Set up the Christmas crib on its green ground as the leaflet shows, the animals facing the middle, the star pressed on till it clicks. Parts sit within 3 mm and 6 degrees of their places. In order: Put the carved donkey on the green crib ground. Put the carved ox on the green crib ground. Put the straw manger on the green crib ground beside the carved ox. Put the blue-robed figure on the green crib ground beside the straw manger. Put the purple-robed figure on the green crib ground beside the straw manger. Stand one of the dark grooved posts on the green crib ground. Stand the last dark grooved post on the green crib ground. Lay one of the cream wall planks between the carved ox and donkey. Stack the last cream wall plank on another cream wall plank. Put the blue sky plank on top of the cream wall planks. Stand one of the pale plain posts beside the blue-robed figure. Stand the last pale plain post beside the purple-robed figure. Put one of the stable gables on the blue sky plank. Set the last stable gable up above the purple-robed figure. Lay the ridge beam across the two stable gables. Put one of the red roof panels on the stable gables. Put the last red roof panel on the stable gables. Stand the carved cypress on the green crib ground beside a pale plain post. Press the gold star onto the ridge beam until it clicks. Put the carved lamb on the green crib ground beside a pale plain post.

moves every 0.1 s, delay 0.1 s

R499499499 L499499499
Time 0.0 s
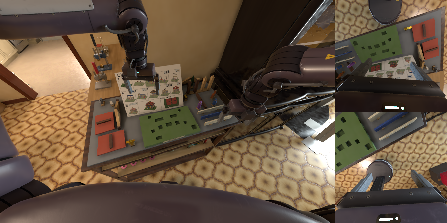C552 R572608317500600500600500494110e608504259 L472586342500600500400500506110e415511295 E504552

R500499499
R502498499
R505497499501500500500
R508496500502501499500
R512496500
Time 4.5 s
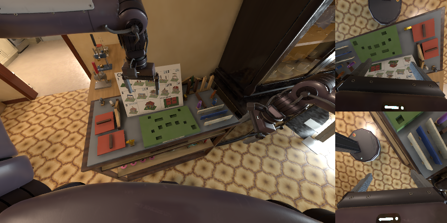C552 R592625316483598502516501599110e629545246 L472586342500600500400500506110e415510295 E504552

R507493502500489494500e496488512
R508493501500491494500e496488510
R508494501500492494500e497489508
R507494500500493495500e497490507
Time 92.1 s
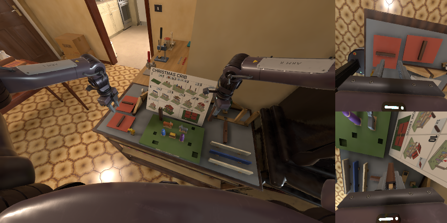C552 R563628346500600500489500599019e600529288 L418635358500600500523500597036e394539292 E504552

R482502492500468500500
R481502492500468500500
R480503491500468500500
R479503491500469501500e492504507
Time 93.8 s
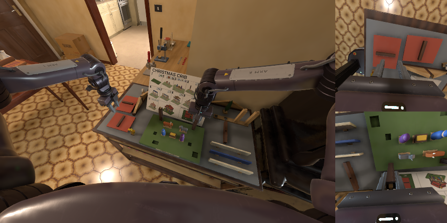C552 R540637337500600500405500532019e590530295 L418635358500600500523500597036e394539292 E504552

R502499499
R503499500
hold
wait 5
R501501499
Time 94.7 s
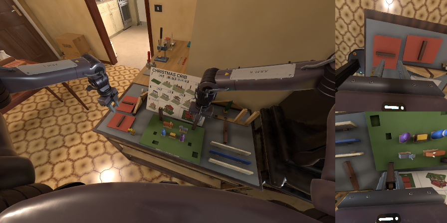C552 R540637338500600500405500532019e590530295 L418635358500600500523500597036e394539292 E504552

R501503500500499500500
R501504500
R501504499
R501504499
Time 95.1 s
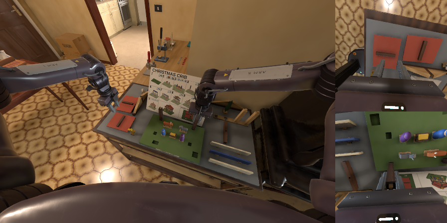C552 R540639338500600500405500531019e589531295 L418635358500600500523500597036e394539292 E504552

R501504499
R501504498
R501506498
R501505499
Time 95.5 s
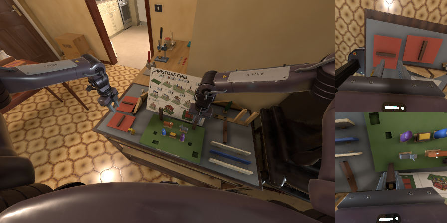C552 R540641338500600500405500531019e589533296 L418635358501600500523500597036e394539292 E504552

R501504499
R501503499
R501501498500500500500
hold
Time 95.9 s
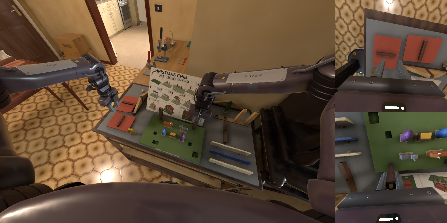C552 R540642338500600500405500531019e589533296 L418635358500600500523500597036e394539292 E504552

hold
R501500499500500500500
hold
hold
hold
R501499499
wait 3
R501499499500500500515
R501499499500500500509
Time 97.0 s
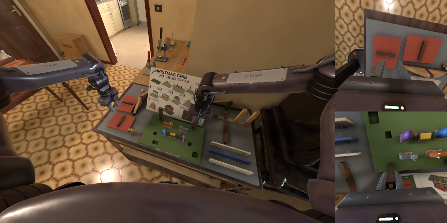C552 R540642338500600500405500531019e589533296 L418635358500600500523500597036e394539292 E504552

hold
hold
R501498498
R501490498
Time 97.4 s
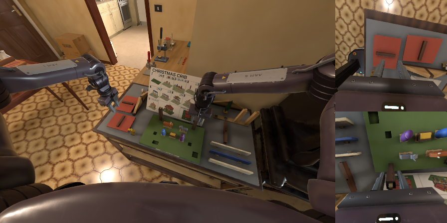C552 R540642338500600500405500531034e589533296 L418635358500600500523500597036e394539292 E504552

R501480498
R501470499
R503465498
R510469496
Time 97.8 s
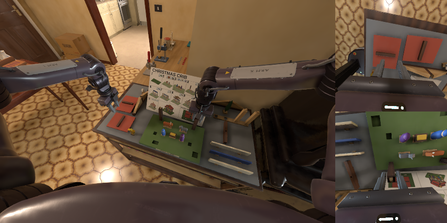C552 R540632338500600500405500531028e591527293 L418635358500600500523500597036e394539292 E504552

R520479494500500500490
R532491488
R540502483e526499480
R538511479499502500500e527507481
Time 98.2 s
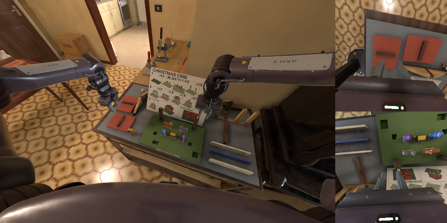C552 R551625335500600500405500531028e602524285 L418635358501600500523500597036e394539292 E504552

R533515478500506500500e528518482
R528516479500515500500
R523515480500525500500
R520514481500530500500
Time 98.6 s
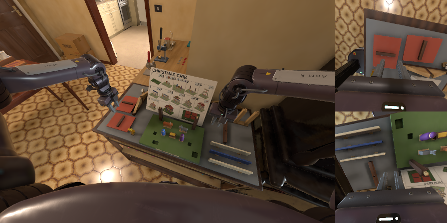C552 R565631326500600500412500547018e613532276 L418635358500600500523500597036e394539292 E504552

R519513483500531500500
R518513484500532500500
R517512485500533500500
R517511485500533499500e509508488
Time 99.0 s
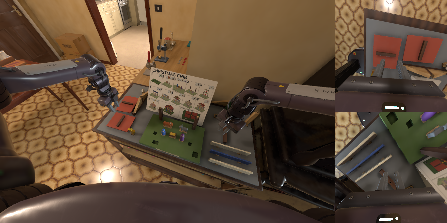C552 R573637319500600500444500583018e620538269 L418635358500600500523500597036e394539292 E504552

R517511485500532499500e508510488
R517512485500532500500e511516483
R518512484500531500500
R517512485500528500500
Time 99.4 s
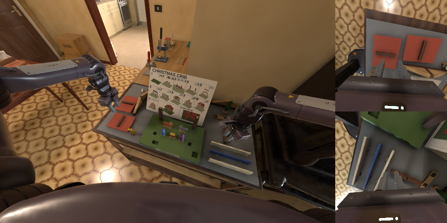C552 R581643313500600500491500600018e625543260 L418635358500600500523500597036e394539292 E504552

R515512486500524500500
R513513488500520500500
R510512491500515500500
R506511494500508500500
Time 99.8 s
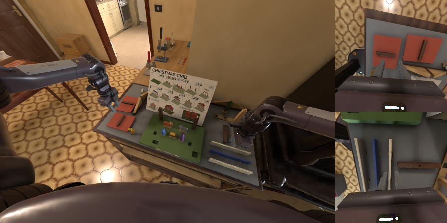C552 R587648308500600500523500597018e627546255 L418635358500600500523500597036e394539292 E504552

R502509497500503500500e501506500
R501505498
hold
hold
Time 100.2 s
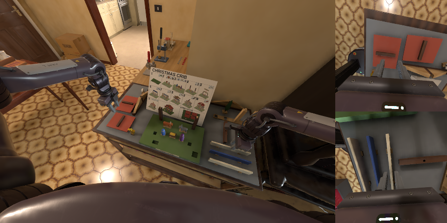C552 R589652307500600500531500595018e628549254 L418635358500600500523500597036e394539292 E504552

hold
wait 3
R498500499
hold
R499499499
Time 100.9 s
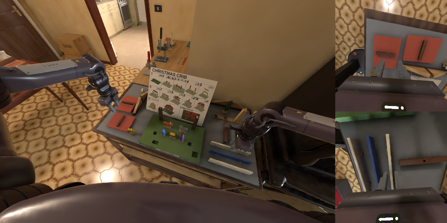C552 R588652307500600500531500595018e628549254 L418635358500600500523500597036e394539292 E504552

hold
hold
R500501499
R500506499
R500512499501501500500
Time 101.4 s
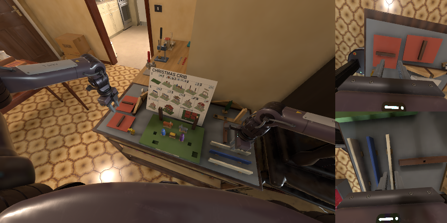C552 R588652307500600500531500595018e628549254 L418635358500600500523500597036e394539292 E504552

R500516499
R500516499
R500512499
R499508498
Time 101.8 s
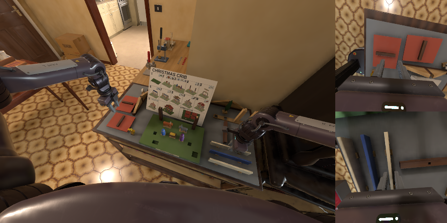C552 R588660307500600500532500595018e627551257 L418635358500600500523500597036e394539292 E504552

hold
hold
R500500499500500500482
hold
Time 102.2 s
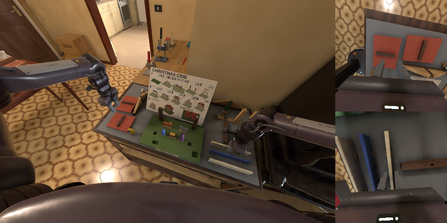C552 R588661307500600500532500595018e627551257 L418635358500600500523500597036e394539292 E504552

hold
R500499499
hold
hold
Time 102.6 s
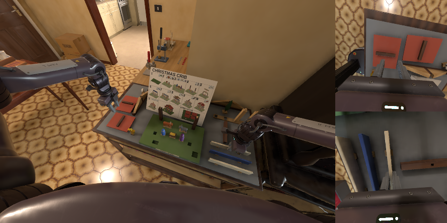C552 R588661307500600500532500595007e627551257 L418635358500600500523500597036e394539292 E504552

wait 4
R500491499
R499482500
R492476503
R482474507
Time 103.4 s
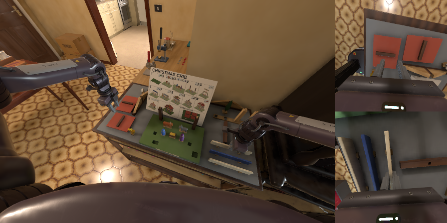C552 R587656307500600500532500595007e627550256 L418635358500600500523500597036e394539292 E504552

R471472513
R462470518
R458469520
R457468520
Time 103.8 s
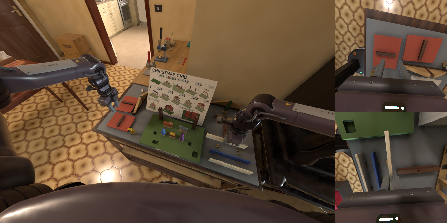C552 R574643314500600501532499595007e621546268 L418635358500600500523500597036e394539292 E504552

R457468520e472476538
R457468520e466466537
R458469520e463468533
R458470520e460471529
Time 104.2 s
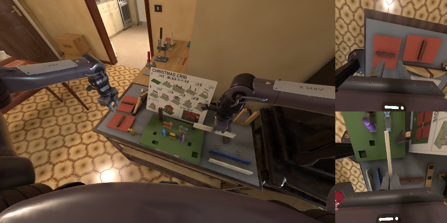C552 R555630323500600500532500595007e608534283 L418635358500600500523500597036e394539292 E504552

R456473523e459478527
R455478524e457485526
R455483525e452486524
R457488526e450489521
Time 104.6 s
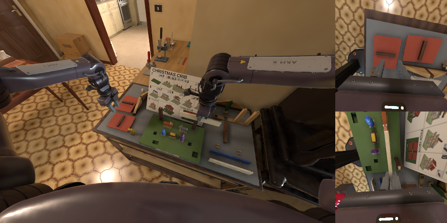C552 R534619333500600500532500595007e589525293 L418635358500600500523500597036e394539292 E504552

R462494523e456497517
R468497520
R475502516
R482506511
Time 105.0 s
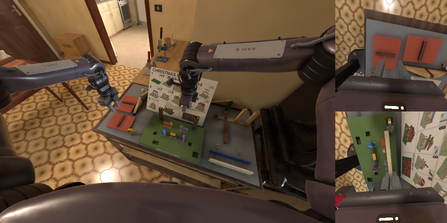C552 R518616344500600500532500595007e573524299 L418635358501600500523500597036e394539292 E504552

R491508506
R498508501
R501504499
hold
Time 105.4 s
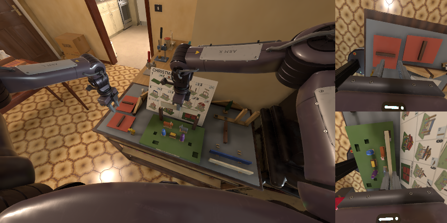C552 R514620346500600500532500595007e569526300 L418635358500600500523500597036e394539292 E504552

hold
R501500498
hold
hold
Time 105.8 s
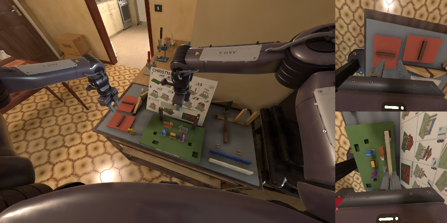C552 R514620346500600500532500595007e569527301 L418635358501600500523500597036e394539292 E504552

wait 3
R502499498
R503499498
hold
hold
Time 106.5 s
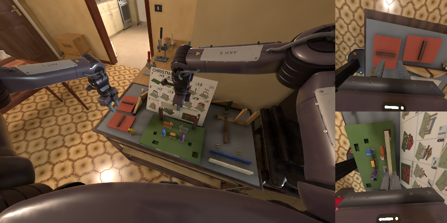C552 R515620346500600500532500595007e570526300 L418635358500600500523500597036e394539292 E504552

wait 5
R501501498
R500502498
R500503498
R501503499500499500500
